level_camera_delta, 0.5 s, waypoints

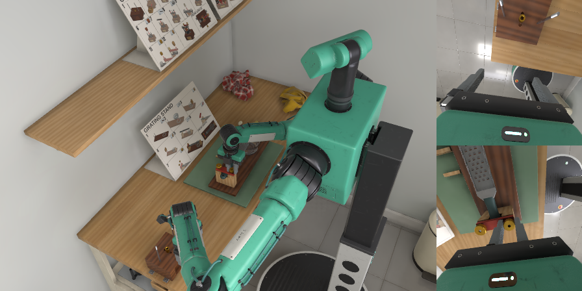R -14 1354 1244, 1 100 1, 87 0 -50, 25. L -170 1282 805, 1 100 0, 51 0 86, 110. Base. Camera 1483, -4 69 72, 100 6 0

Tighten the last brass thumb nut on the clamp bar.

R500500498500500501510 L500500500 B500500500
